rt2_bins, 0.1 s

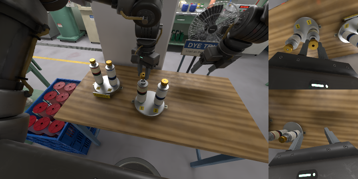R 546 -219 273, 33 9 -94, 26 -97 0, 74. L 499 41 238, 0 0 -100, 52 86 0, 30. Base. Head 11 49. Camera 127 15 558, 65 12 -75, 19 -98 0

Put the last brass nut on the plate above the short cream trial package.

0 128 128 128 128 128 128 83 128 128 126 128 128 128 255 128 128 128 128 128
